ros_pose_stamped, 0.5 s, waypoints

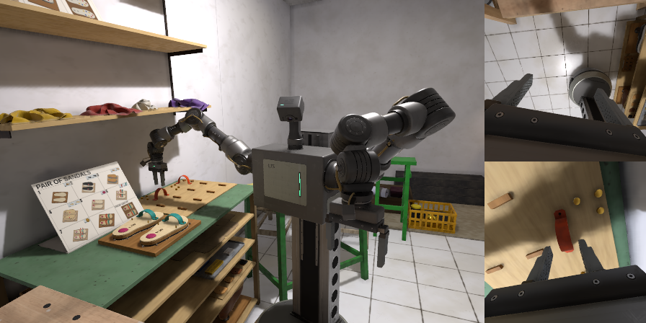R 245 -795 94, 0 0 -100, 16 -99 0, 47. L 456 439 191, 0 0 -100, 0 -100 0, 110. Base. Camera 1094 709 568, -70 -68 -22, -69 72 -5
right_pose: {position: {x: 0.2447, y: -0.7954, z: 0.0937}, orientation: {x: 0.997, y: 0.080, z: 0.000, w: 0.001}}
right_gripper: {position: 0.0469}
left_pose: {position: {x: 0.4562, y: 0.4394, z: 0.1907}, orientation: {x: -1.000, y: 0.000, z: 0.000, w: 0.000}}
left_gripper: {position: 0.1100}
base: {forward: 0.0000, left: 0.0000, turn_left: 0.000}

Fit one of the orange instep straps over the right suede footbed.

right_pose: {position: {x: 0.2464, y: -0.7942, z: 0.0646}, orientation: {x: 0.996, y: 0.084, z: 0.000, w: 0.001}}
left_pose: {position: {x: 0.4560, y: 0.4394, z: 0.1909}, orientation: {x: -1.000, y: 0.000, z: 0.000, w: 0.000}}
